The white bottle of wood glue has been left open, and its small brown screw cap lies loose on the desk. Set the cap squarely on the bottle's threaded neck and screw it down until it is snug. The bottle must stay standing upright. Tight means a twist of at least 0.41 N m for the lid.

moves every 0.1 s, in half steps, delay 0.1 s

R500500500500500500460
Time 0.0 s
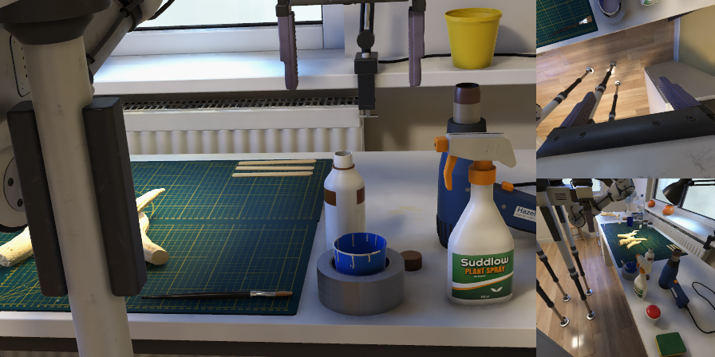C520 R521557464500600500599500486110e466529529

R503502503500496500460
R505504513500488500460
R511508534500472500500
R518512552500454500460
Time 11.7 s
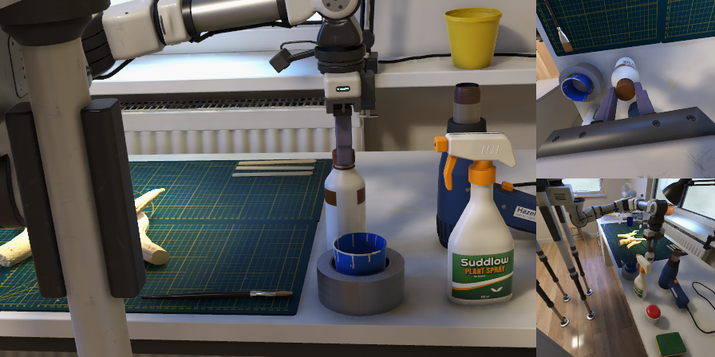C520 R523606546500600500523500597030e434559550

R497528501497618501500
R497528501499618502500
R497528501499616502500
R497528501497612501500
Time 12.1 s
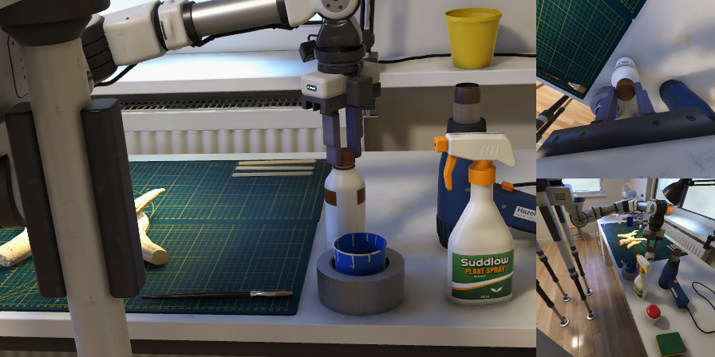C520 R523606546500600500581500559030e434561551

R497530501497598501500
R497528501499578502500
R497518501500548500500
R499508502
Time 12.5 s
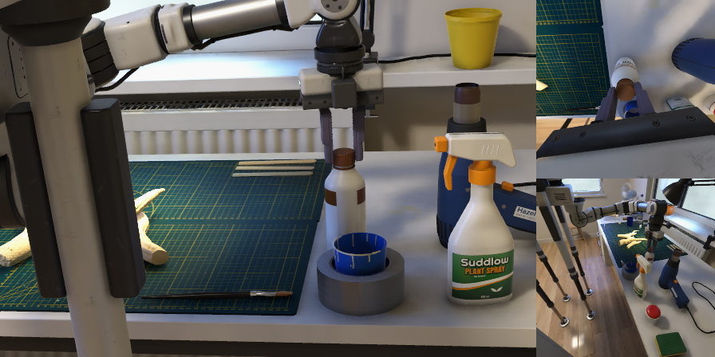C520 R523606546500600500600500499030e434563551

R499506502
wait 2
R499504502500500500511
R499502502e498490499
hold
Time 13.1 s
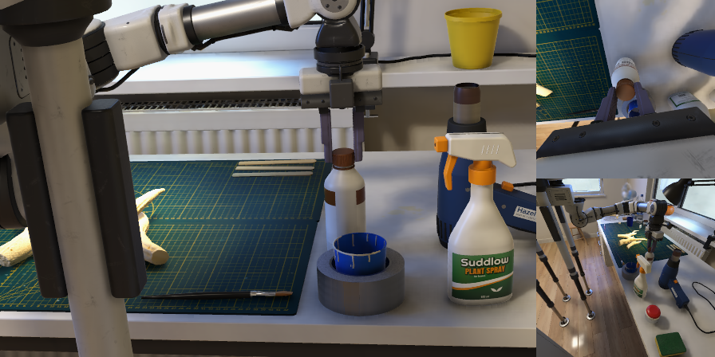C520 R523606546500600500600500497030e434563551

hold
R500492500e496488498
R502482501e497476497
R502478501
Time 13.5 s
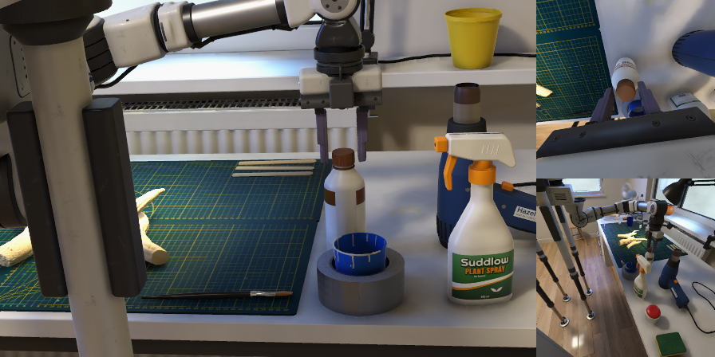C520 R522606546500600500600500497041e434561551

R503480499
R500488500
R500494500
hold
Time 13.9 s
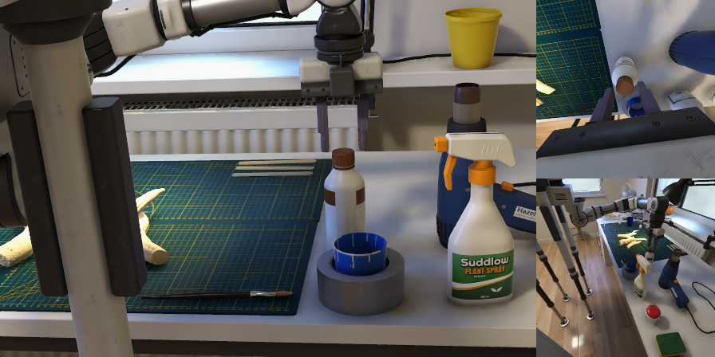C520 R523602546500600500600500497041e434558550

hold
R500500500500500500473
R499500502
hold
hold
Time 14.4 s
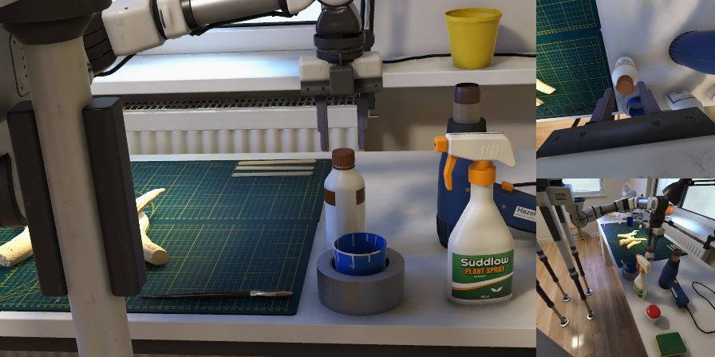C520 R523601546500600500600500497038e434558550

hold
hold
R500502500
R500504500
R500506500
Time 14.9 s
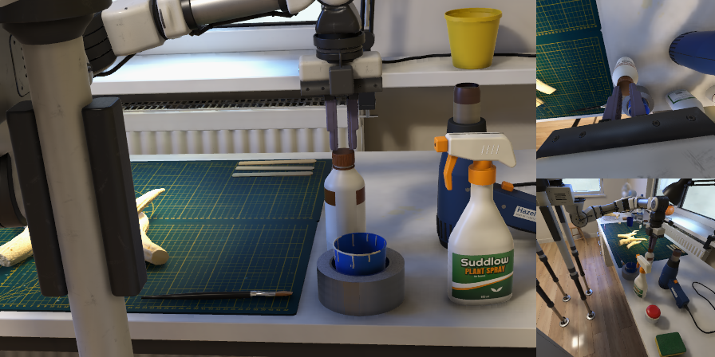C520 R523601546500600500600500497014e434558550

R500510500
R500514500
R500518500
R500524500
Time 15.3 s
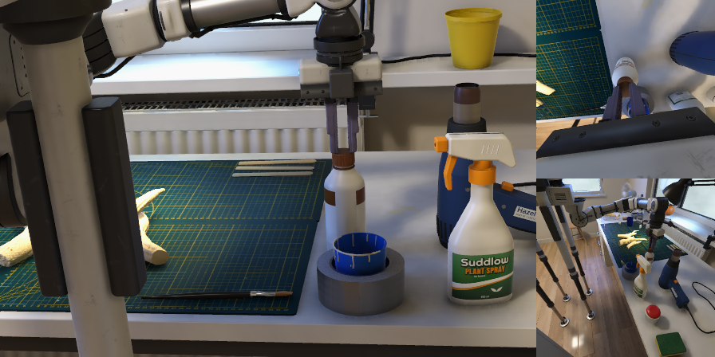C520 R523602546500600500600500497014e434558550

R500526500
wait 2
R500532500
R498538499
R498542499497500503500
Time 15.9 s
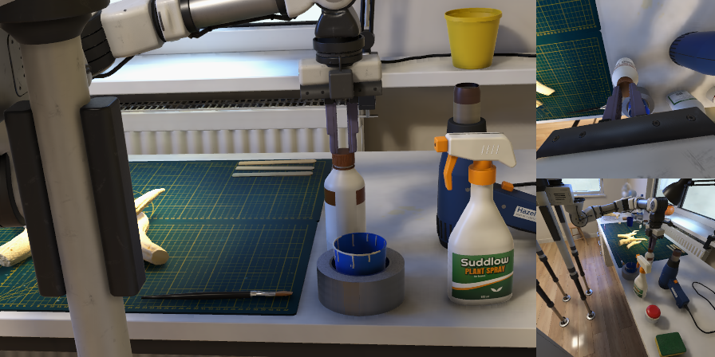C520 R523603546501600501600499497014e434558550

R498546499497504503500
R498548499497528503500
R498550499497556503500
R498550499498582504500
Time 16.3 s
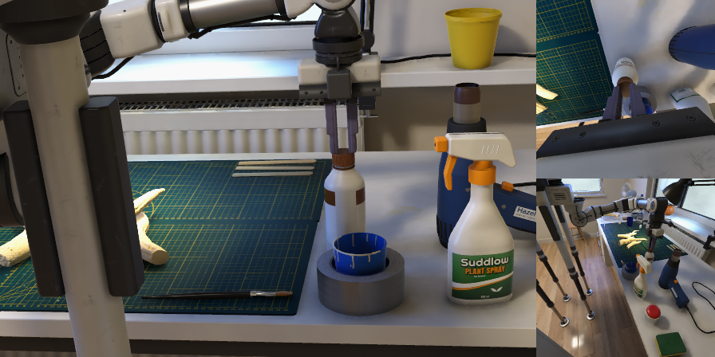C520 R523603546501600500599499485014e434559550

R499550502498600504500
R499550502498610504500
R499550502497612503500
R499550502497602503500
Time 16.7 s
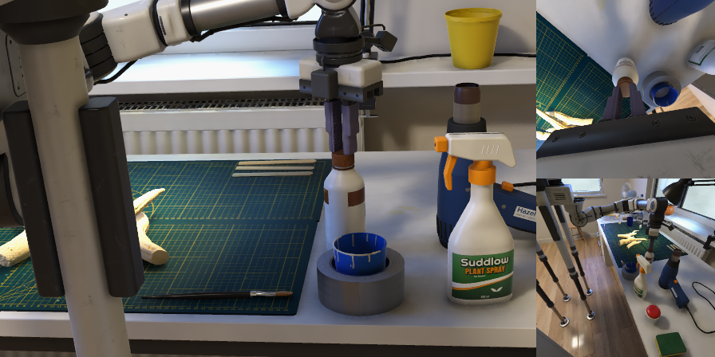C520 R523603546500600500568500427014e434561550

R503506503500470500500
hold
hold
hold
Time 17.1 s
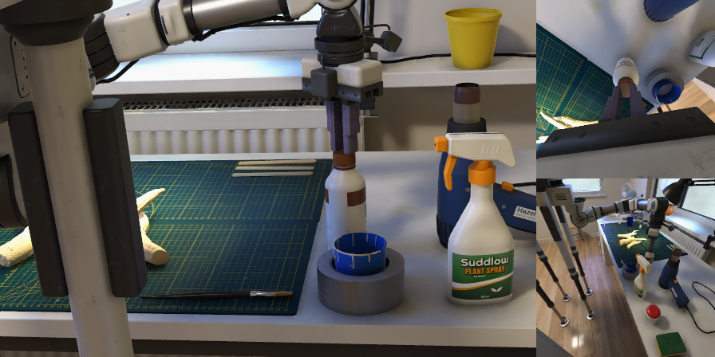C520 R523602546500600500571500429014e434560550

hold
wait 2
R500500500
R500492500
R500490500
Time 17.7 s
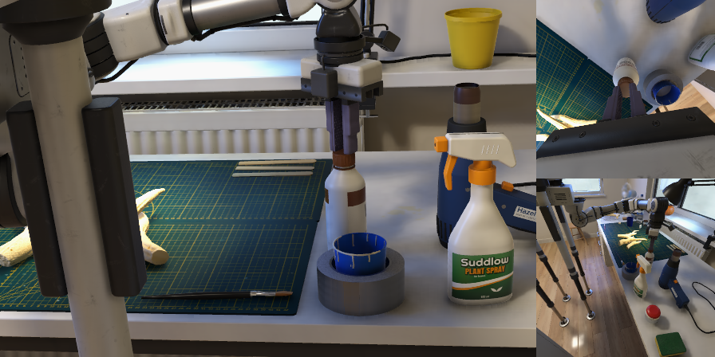C520 R523602546500600500571500429014e434560550

R499490497500494500500e495474496
R499496497498462499500e492464494
R498498499498426499500
R498502499500404500500
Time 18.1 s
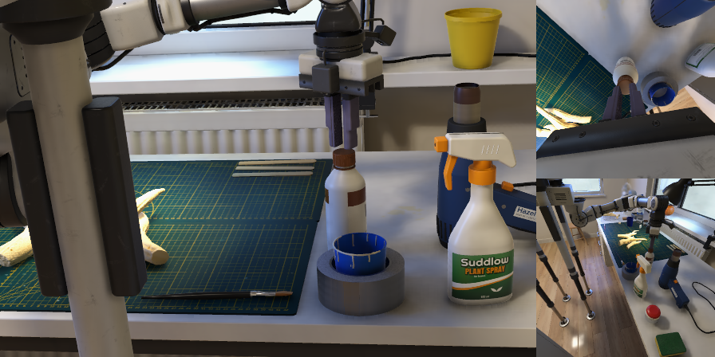C520 R523601546500600500582499442014e433555550

R500502500499406502500
R500500500500440500500
R500500500500476500500
R499502502500496500500
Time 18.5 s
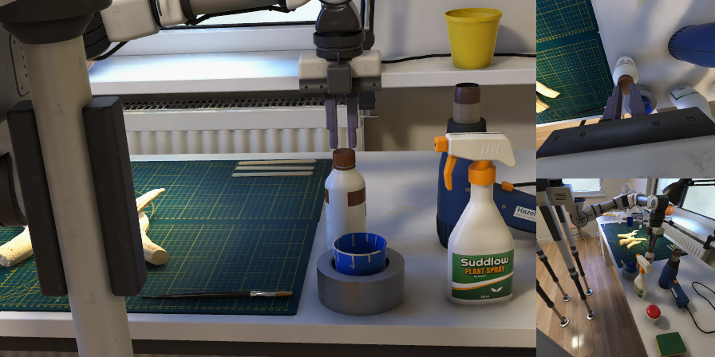C520 R523601546500600500600500491014e433552549

R500502500
hold
hold
R500502500
R500504500
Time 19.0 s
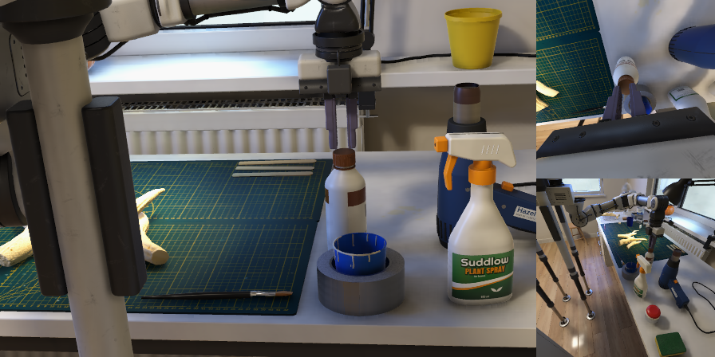C520 R522601546500600500600500491014e433552549

R500506500
R500506500
R500510500
R500514500
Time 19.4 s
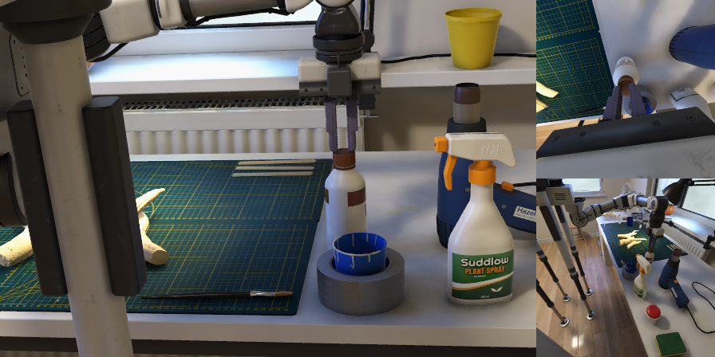C520 R522602546500600500600500491014e433552549

R501518498
R501522498499500502500
R501524498
R500524500497500501500
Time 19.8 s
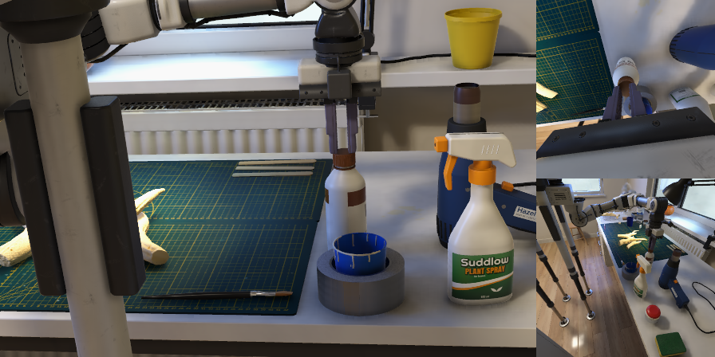C520 R522603546500600500600500491014e433553549

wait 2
R501528498
R501534498
R499538497
R499542497497504503500
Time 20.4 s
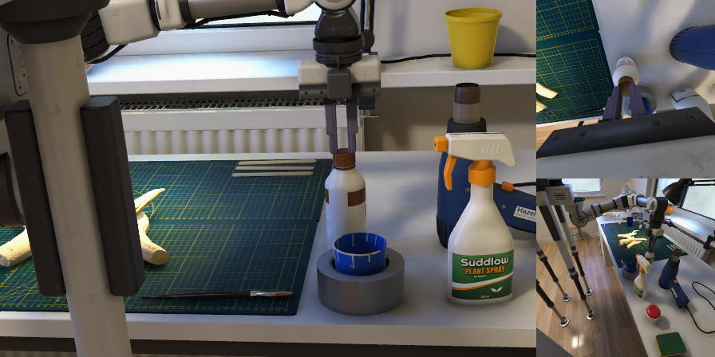C520 R522603546500600500600500491014e433553549

R499544497497528503500
R499546497497556503500
R498546499497582503500
R498546504497600503500
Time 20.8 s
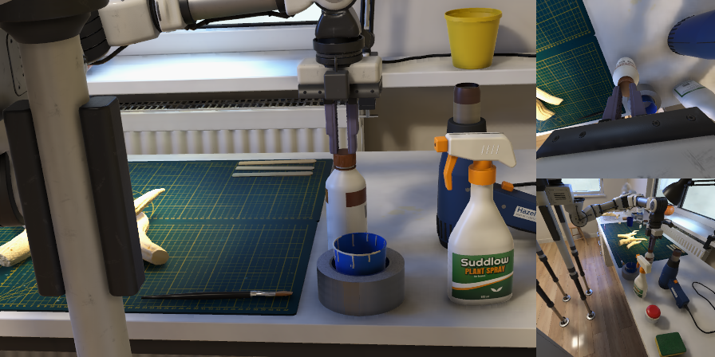C520 R523603546500600500597500474014e433554549

R498546504497610501500
R498546504497612501500
R499546502499602502500
R499544502499586502500
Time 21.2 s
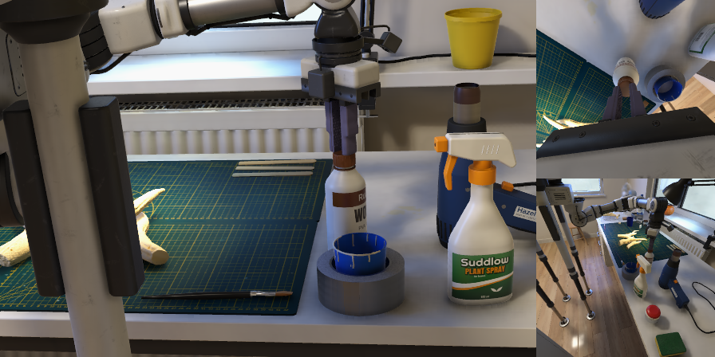C520 R522603546501600499556499417014e433557550

R499542502498554504500
R499536502498524504500
R499524502499506502500
R499512502
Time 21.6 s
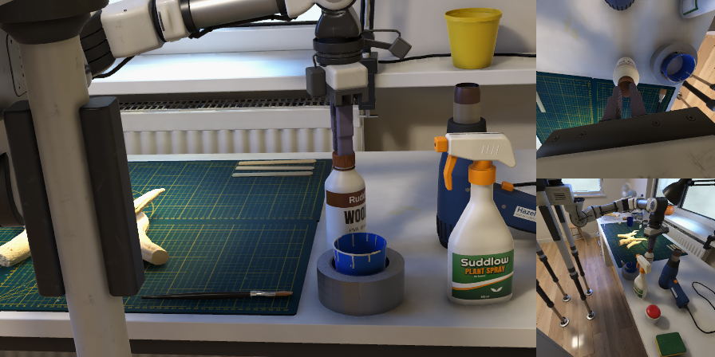C520 R522603546500600500520500402014e434558550

R499498502500502500500
R499486502
R499484502
R500490500
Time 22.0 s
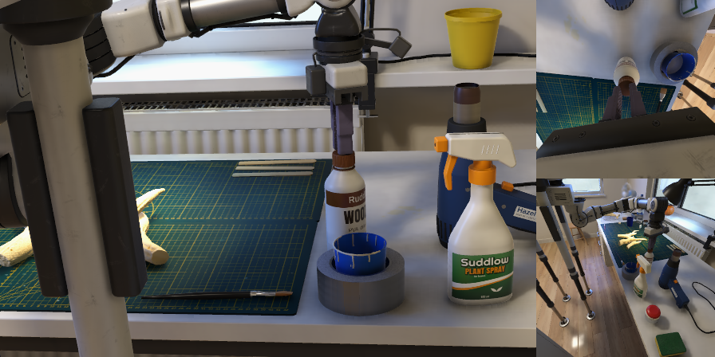C520 R522602546500600500519500402014e434558550

hold
hold
R500492500500500500540
R500482500500500500540
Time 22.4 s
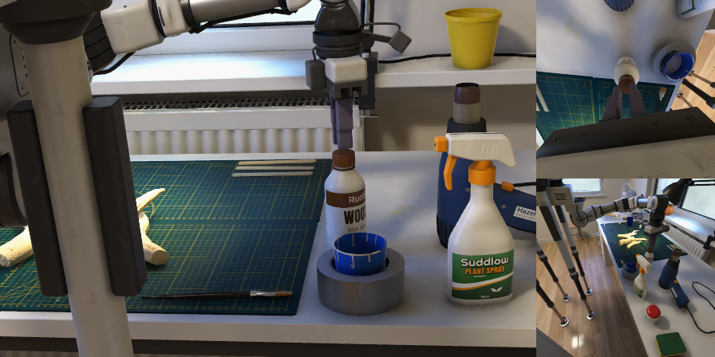C520 R522600546500600500519500402014e434557550

R500462500500500500540
R500446500500500500540
R500438500500500500540
R500440500500500500536
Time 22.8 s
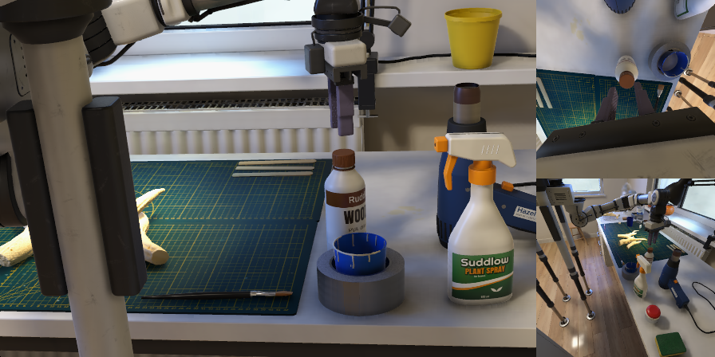C520 R522592546500600500519500402044e435552549

R500454500
R500470500
R500488500
R500496500
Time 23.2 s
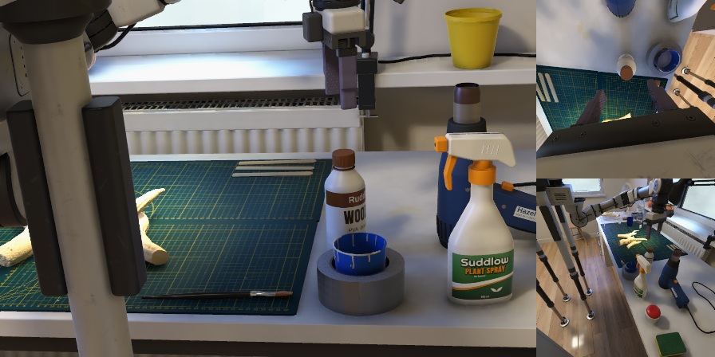C520 R522583546500600500519500402073e435549548

hold
hold
hold
hold
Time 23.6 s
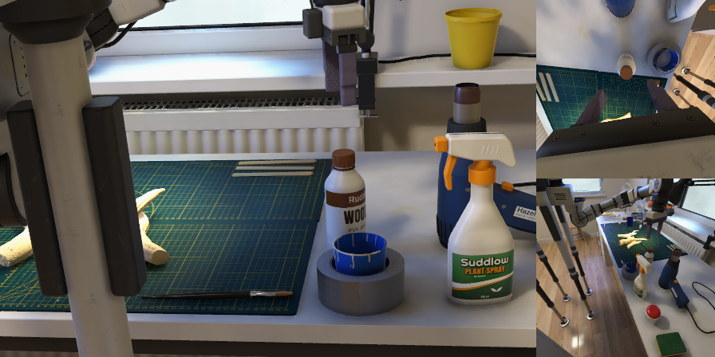C520 R522583546500600500519500402073e435548548

hold
hold
hold
hold
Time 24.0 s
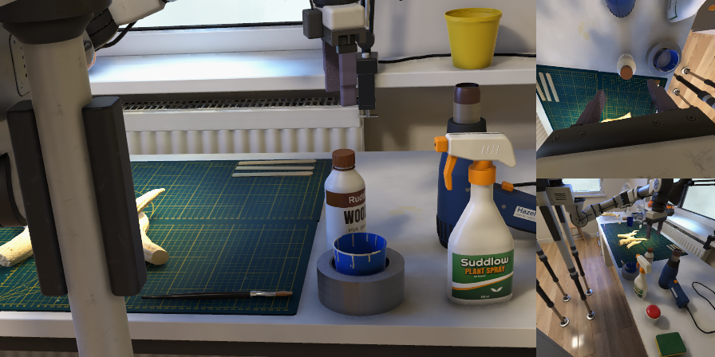C520 R522583546500600500519500402073e435548548

done
